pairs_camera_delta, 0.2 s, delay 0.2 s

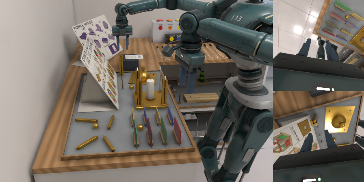R -78 -249 1487, 1 89 46, 100 -5 8, 38. L 163 -16 854, 1 89 46, -27 -44 86, 47. Base. Camera 665, -1 -89 -46

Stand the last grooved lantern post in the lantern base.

R: position x=-16 y=+10 z=+33 rotation rx=+0.3 ry=-0.2 rz=+0.2 | L: position x=+0 y=+0 z=+0 | base forward=+0 left=+0 turn_left=+0.0
